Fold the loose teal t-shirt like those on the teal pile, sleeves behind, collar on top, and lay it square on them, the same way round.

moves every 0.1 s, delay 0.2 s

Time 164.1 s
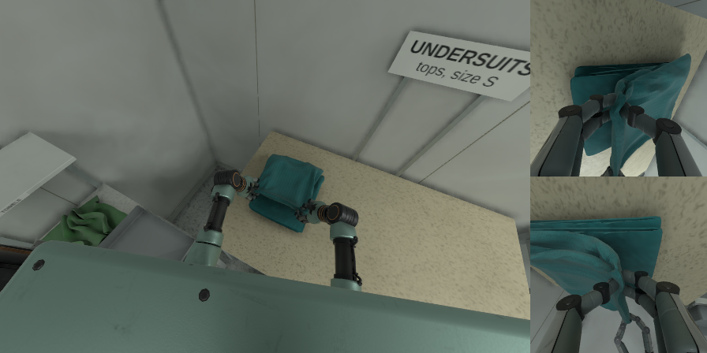C558 R539688324464583543450521416001t500493642i512510645m488511645e547629221 L490688347536588531539456581001t500508642i512491645m488490645e456629251 E509557

R498510494 L497510494
R499508495499501501500 L498507495
R499506495 L498506496
R499504497 L498504497500500501500
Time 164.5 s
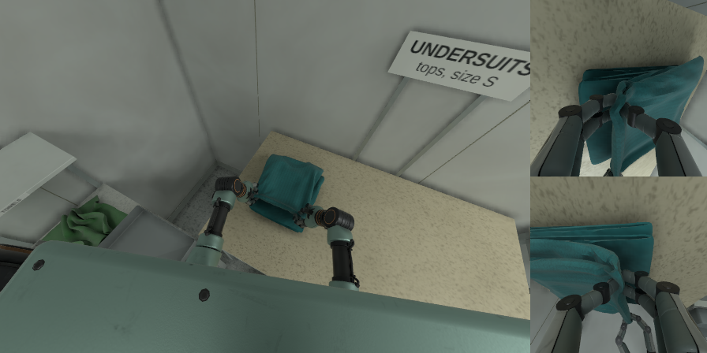C558 R537694322464584541449519416001t500493642i512510645m488511645e548629221 L489693345534589531539457581001t500508642i512491645m488490645e456629249 E509557

R499502497 L499503497
hold
R500499499
hold
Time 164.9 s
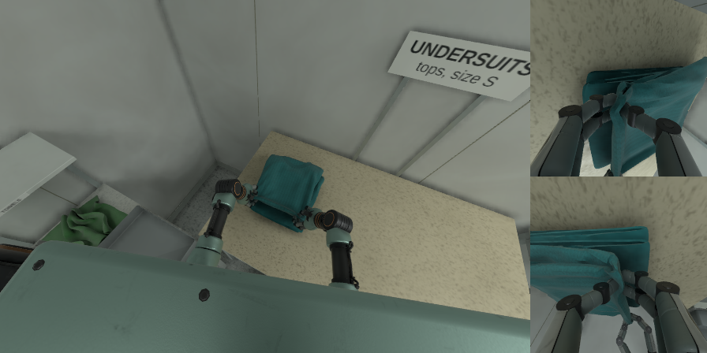C558 R537695321464584541448518416001t500493642i512510645m488511645e548629220 L489696344533589531540457581001t500508642i512491645m488490645e456629249 E509557

hold
hold
hold
hold
hold
hold
hold
L499499499
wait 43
R499500498
R499500497499500501500 L499500498501500500500
R499501496 L499501497502500500500
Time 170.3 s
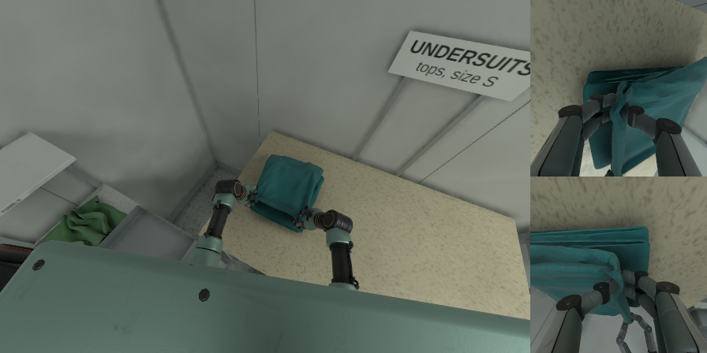C558 R537695321464584541448518416001t500493642i512510645m488511645e547629220 L489695344533589531540457581001t500508642i512491645m488490645e456629249 E509557

R499502495 L499502496502500500500
R498503494 L499503496502500500500
R498502494499501501500 L498503495503500500500
R498502494 L498503495503500500500
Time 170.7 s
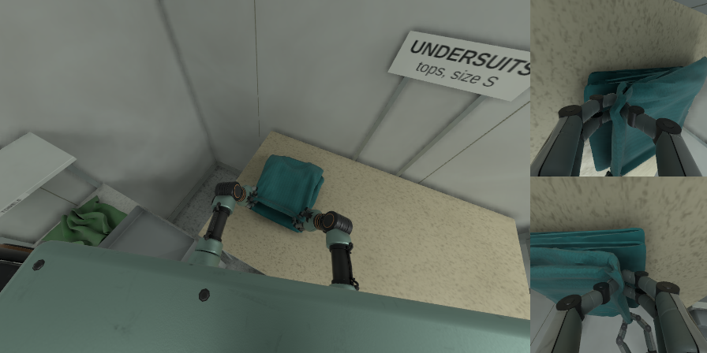C558 R536697320463584540448517416001t500493642i512510645m488511645e547629220 L488697343533588534540455580001t500508642i512491645m488490645e456629247 E509557

R498503493499501501500 L499503496503500500500
R497504493 L499503496502500500500
R497503493499500501500 L498503495502500500500
R498503494499500502500 L498503495503500500500
